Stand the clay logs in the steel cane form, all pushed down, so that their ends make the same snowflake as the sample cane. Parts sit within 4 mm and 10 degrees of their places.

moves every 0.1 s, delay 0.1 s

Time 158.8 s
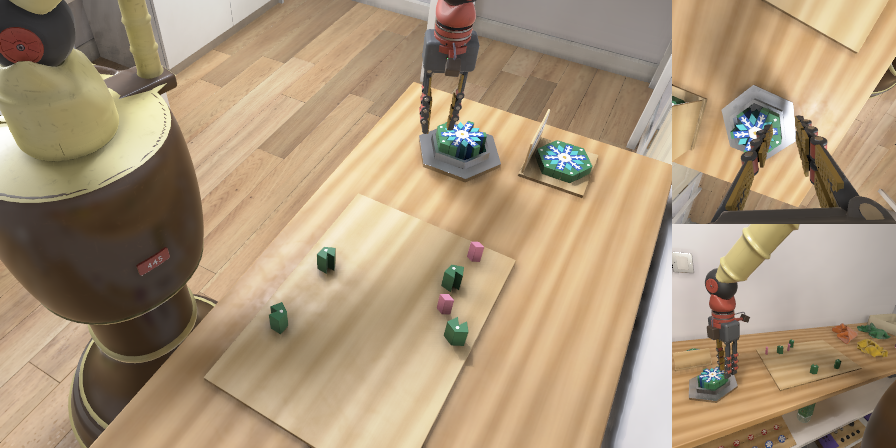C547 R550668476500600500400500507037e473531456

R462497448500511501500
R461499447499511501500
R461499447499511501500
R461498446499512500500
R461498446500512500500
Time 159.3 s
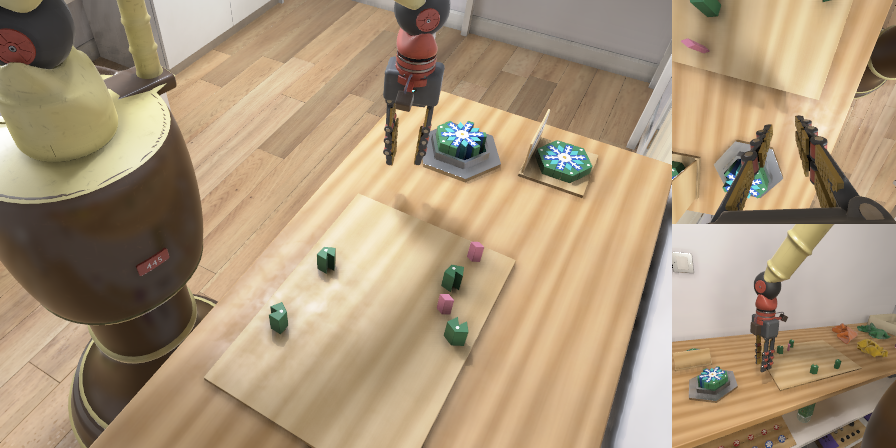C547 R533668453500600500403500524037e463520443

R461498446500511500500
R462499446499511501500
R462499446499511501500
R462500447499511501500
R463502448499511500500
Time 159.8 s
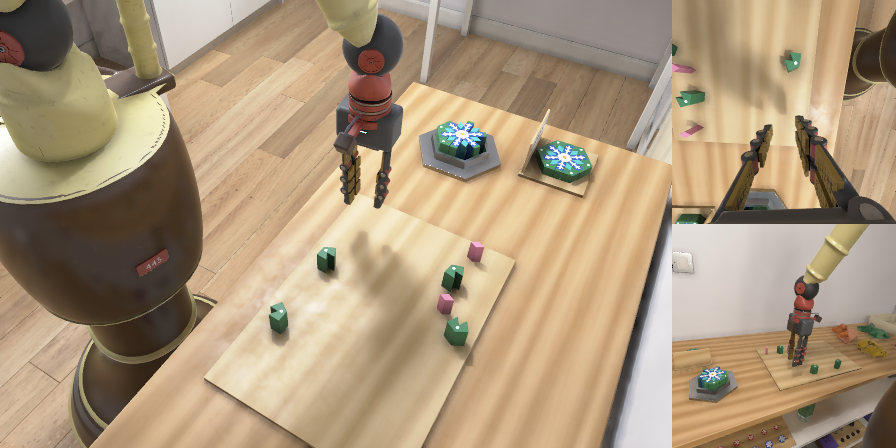C547 R512668423500600501411499545037e452513429

R465505452499511500500
R471509461499509501500
R479512471499506501500
R488511483
R494508492499501500500
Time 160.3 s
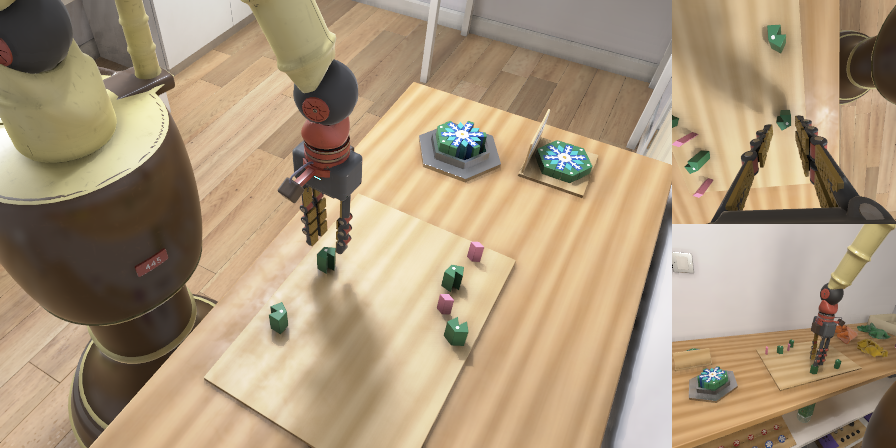C547 R498672403500600501419499558037e446512418

R498502498499501500500
hold
R498498500
hold
hold
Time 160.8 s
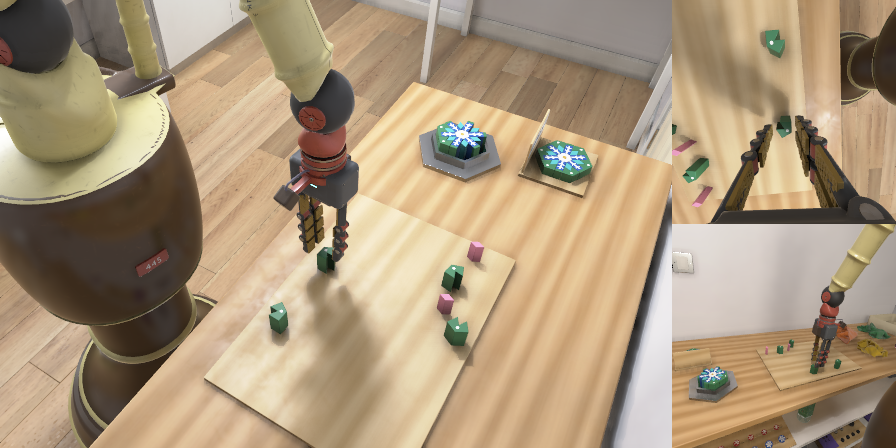C547 R497674402500600500419499559037e447513417

R499500500500499500500
R500503500500498500500
R499506500
R499508500
R499508500
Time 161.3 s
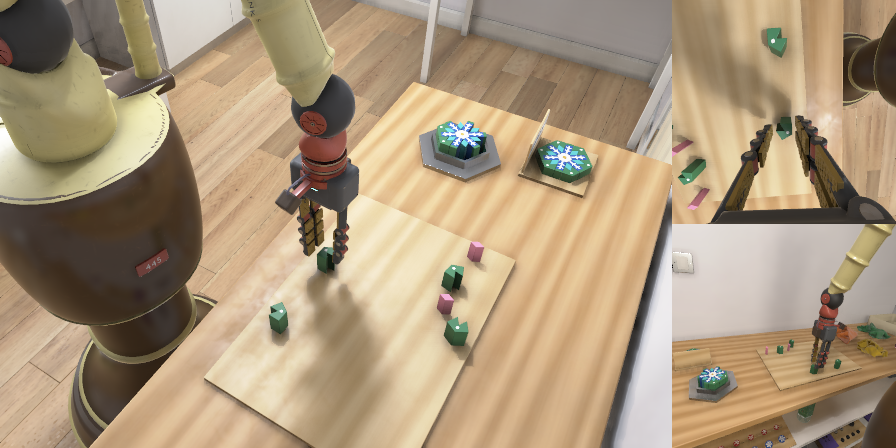C547 R497676402499600500418499557037e449514416

R499506500
R499502500
hold
Re508501499
hold
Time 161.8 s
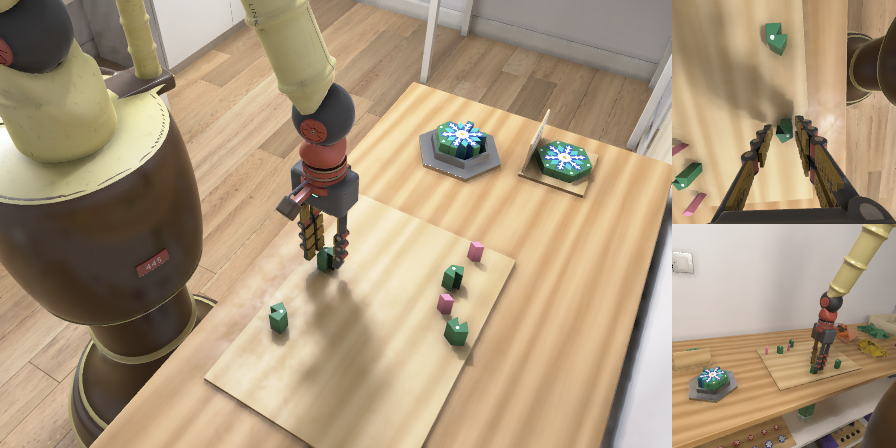C547 R497678402500600500418499557037e451516416

R499499500
hold
hold
R498498500500500500463
hold
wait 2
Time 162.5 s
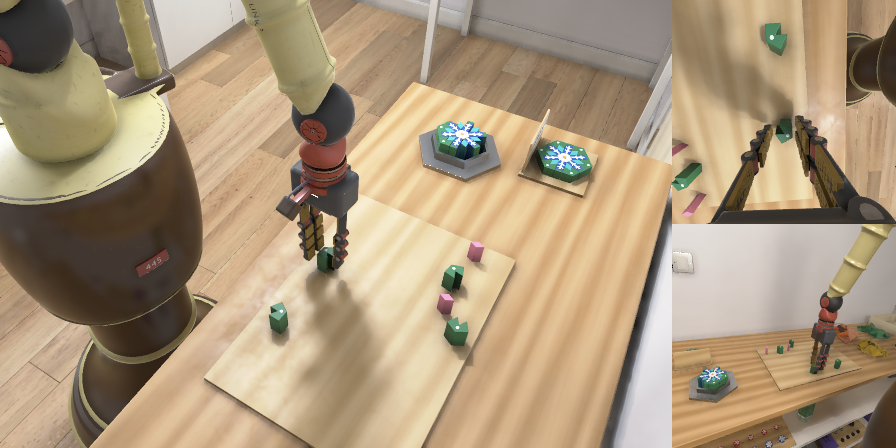C547 R497678402499600500418499557036e451516416

R499499500
hold
hold
hold
hold
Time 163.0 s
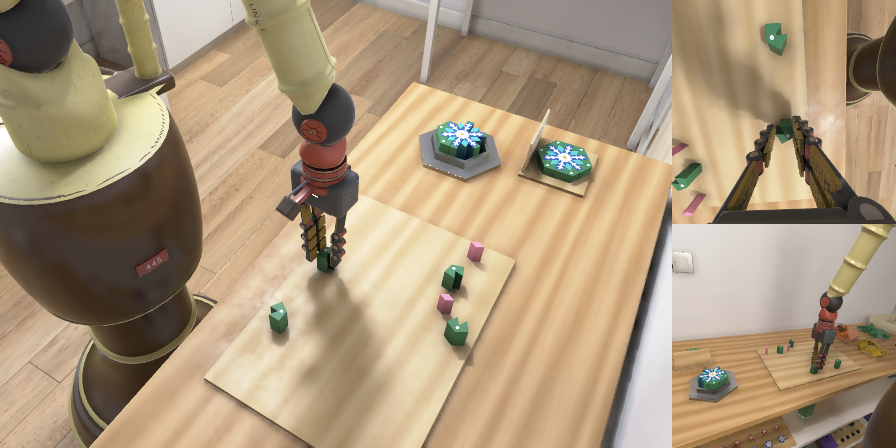C547 R497678402499600500418499557027e451516416

hold
R499492501
R501484503
R506473510500502500500
R512467520500503500500
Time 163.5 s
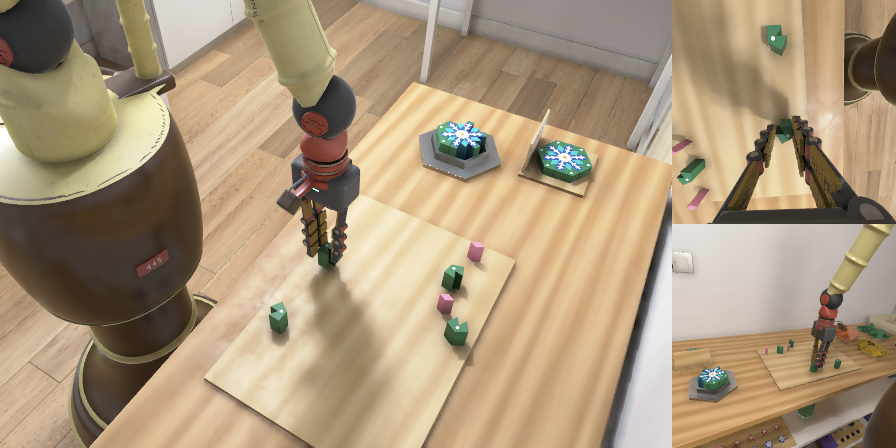C547 R498675403499600500418499558027e449514417

R524466534500504500500
R532472545500506500500
R539483553501507500500
R541492557501507500500
R542497559502508500500
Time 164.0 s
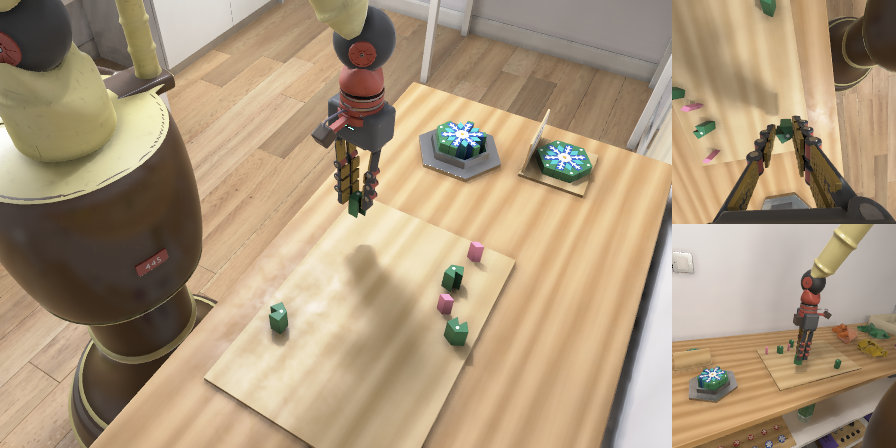C547 R510663420499600499423500564027e448509428

R541498559502508499500
R541498559501508499500
R541498559501507499500
R542498559501508499500
R541499559501508499500
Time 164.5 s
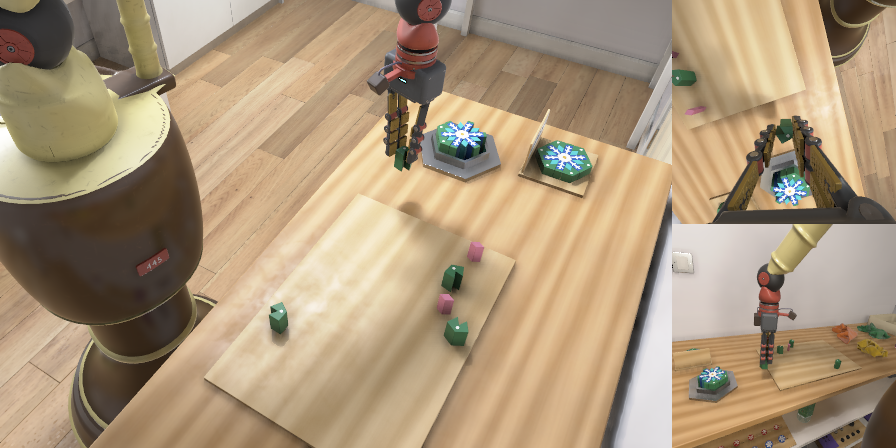C547 R534662452499600499434500575027e460516441

R541499559501508499500
R541499558501507499500
R541499557502507499500
R539501555502507499500
R532504546501506499500
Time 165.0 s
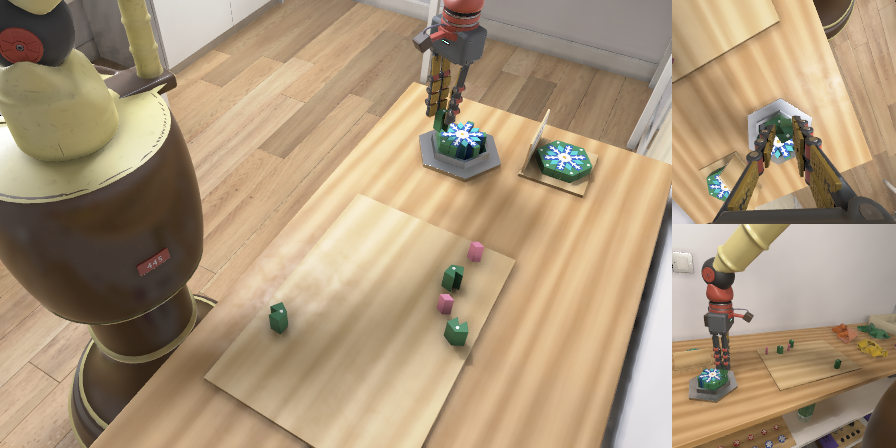C547 R555662481498600499444500583027e473529456

R524506535501505499500
R514506521
R506504510
R501502503
R499500500500501499500
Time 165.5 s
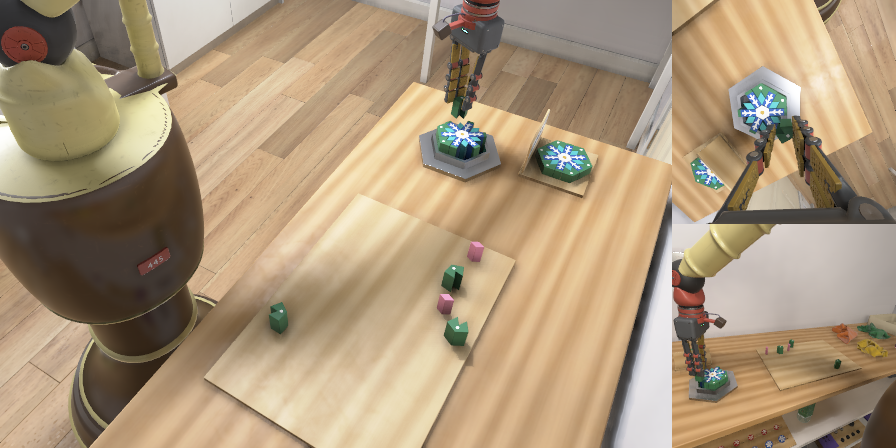C547 R565666494499600500449499586027e480540464

hold
hold
hold
R499500499
R500502499
R500505499
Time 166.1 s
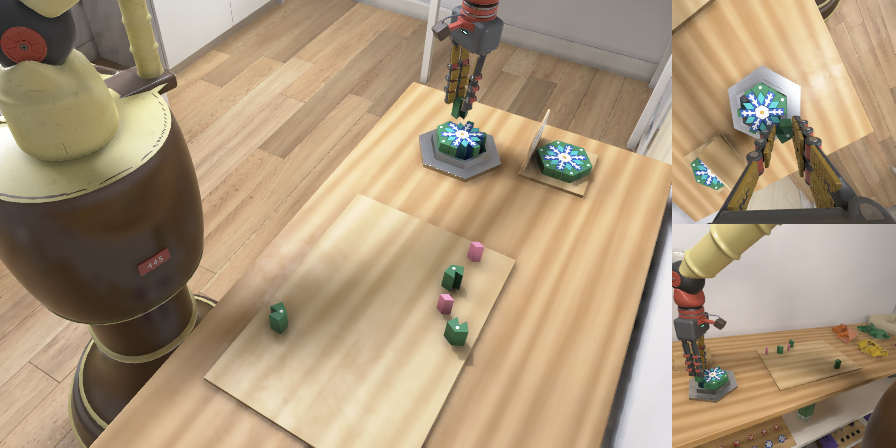C547 R565666494499600500450500586027e480540464

R499505499
R498506498
R497506497
R497506497
R498506496
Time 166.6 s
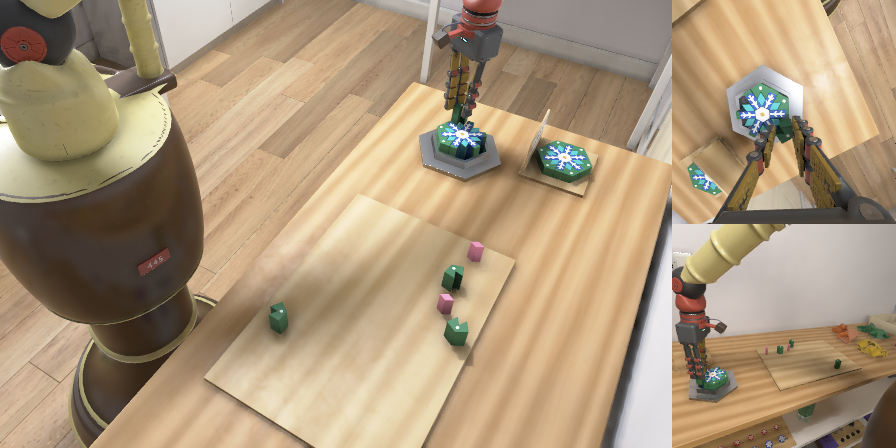C547 R565670493499600500450500586027e481542464

R499504497
R498504498
R498503499
R498504500
R498504500
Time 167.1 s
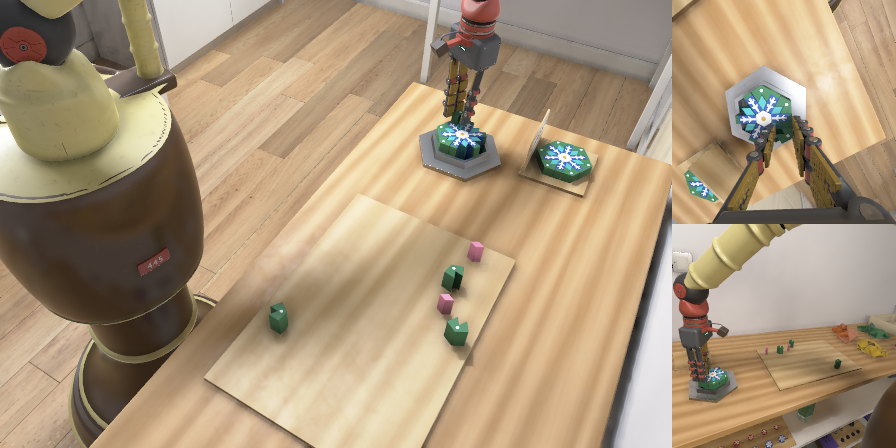C547 R565673492499600500450500586027e482544464

R498505501
hold
R499500500
hold
hold
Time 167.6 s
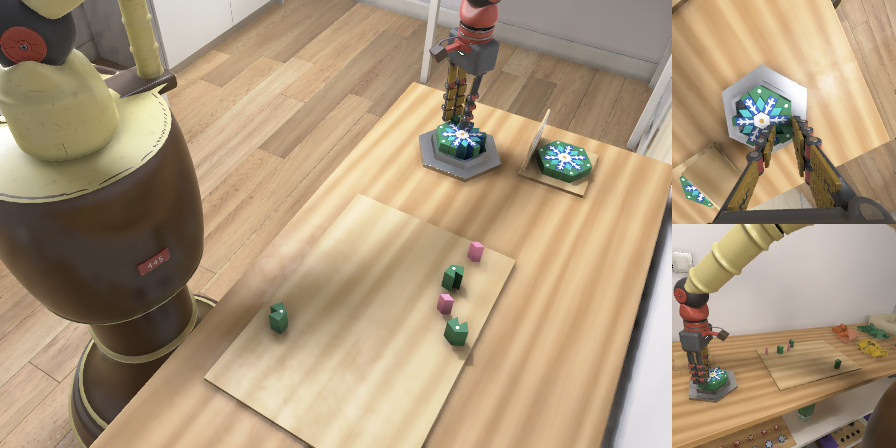C547 R565676492499600500450500586027e482545464

hold
R498498500499501500510
hold
R498498500500500500500
R499498500
hold
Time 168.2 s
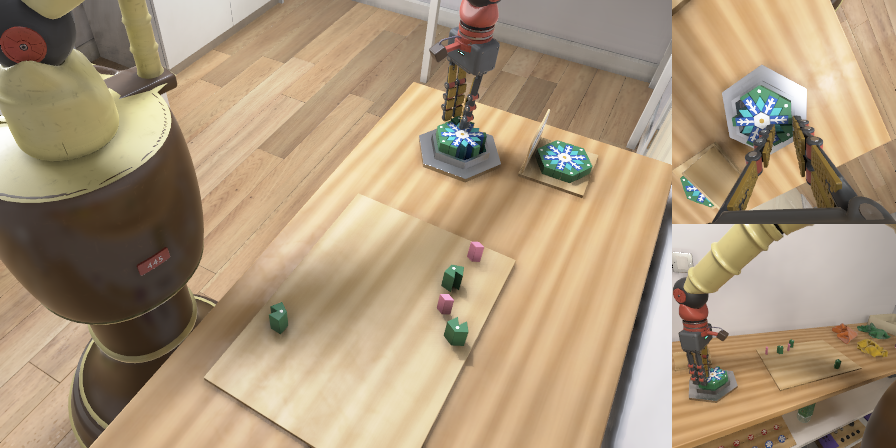C547 R565676492499600499450500587032e482546464

hold
hold
hold
R498492498
R498486494500501499500
R496479483500504499500
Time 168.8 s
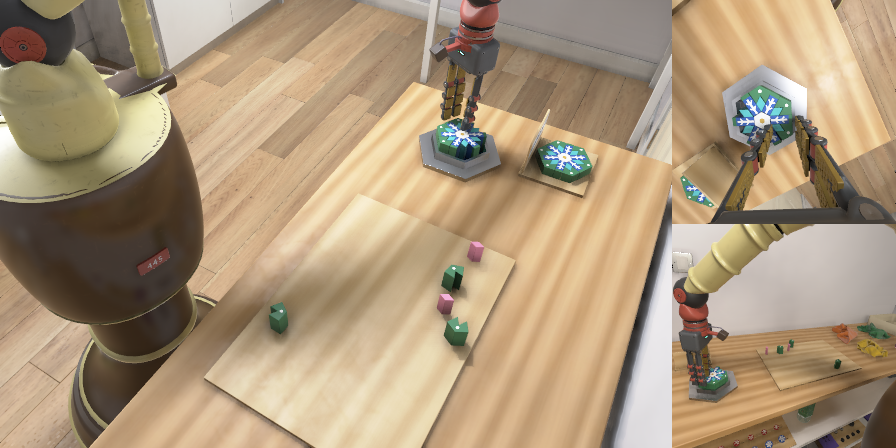C547 R565675492499600499450500587037e482545464

R494478470500507500500
R492482453500510500500
R492490441500513500500
R490496433500514500500
R490498431500515501500
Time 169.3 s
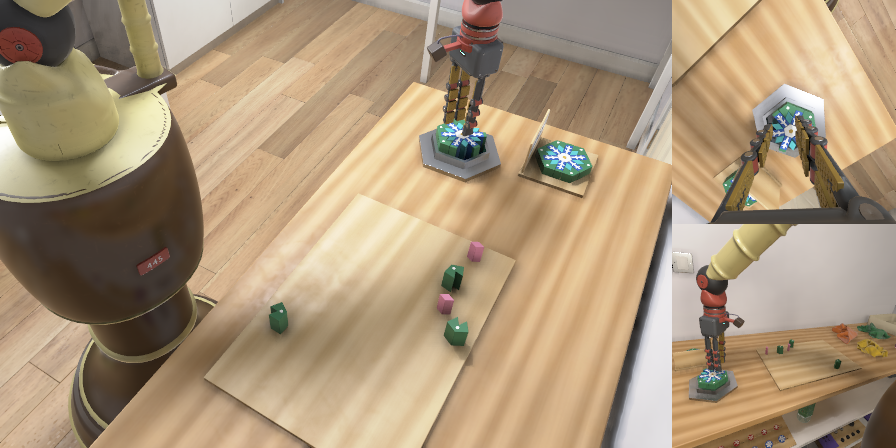C547 R562668474500600500462500593037e479536454

R489498431500515501500
R490497431500515500500
R490498431499515500500
R489498430499515500500
R490498431499515500500
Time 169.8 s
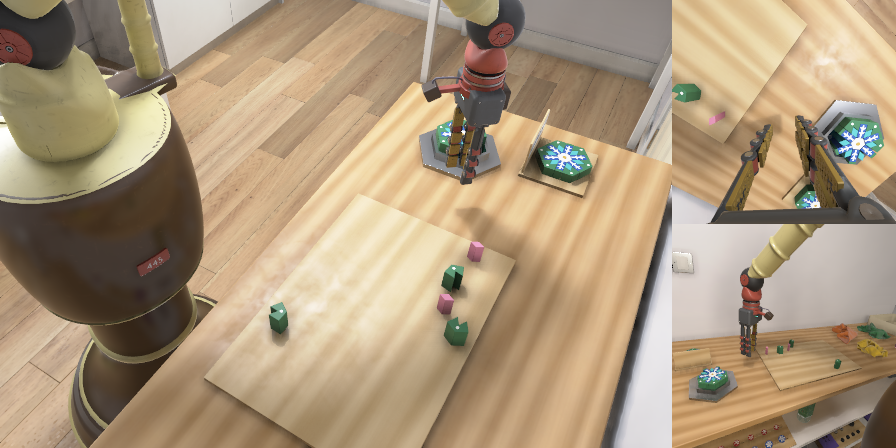C547 R558667439500600501488499599037e476530436

R490499431499515500500
R490501433499515500500
R490504436499514500500
R491508447499512500500
R493512460499509500500
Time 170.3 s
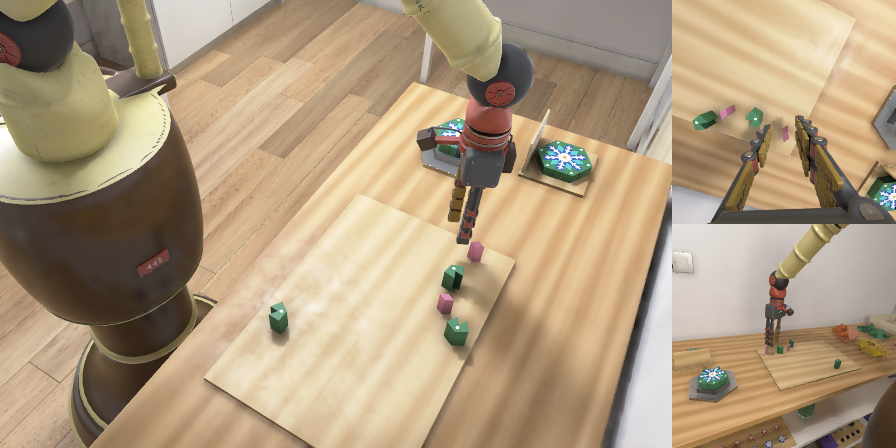C547 R553669405500600501514499599037e474530419

R495511477499505500500
R497508489
R499502497499501500500
hold
R499498500500500500500
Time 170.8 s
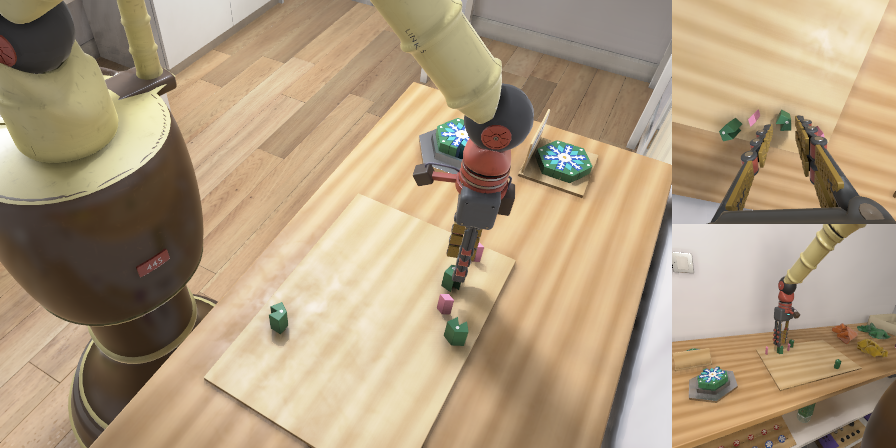C547 R551674394499600500522500597037e475533413

hold
hold
R499500500
R499502500
R499506500
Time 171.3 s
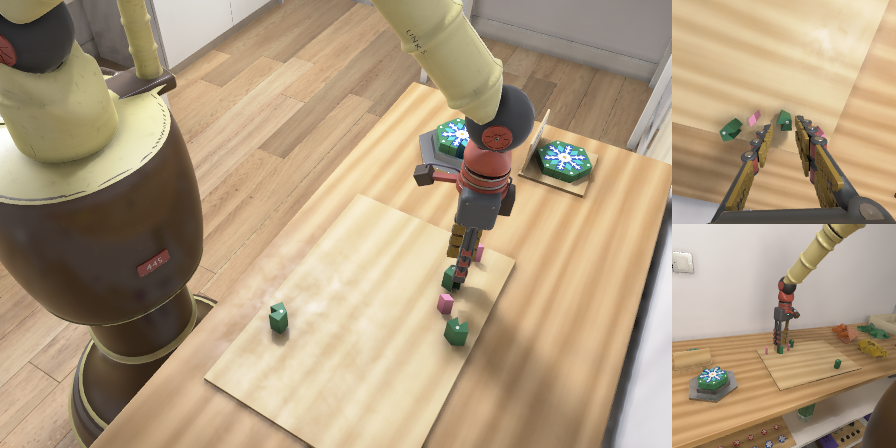C547 R551674394499600500522500597037e475534412

R499509500
R499509500
R499506500
hold
R498500500
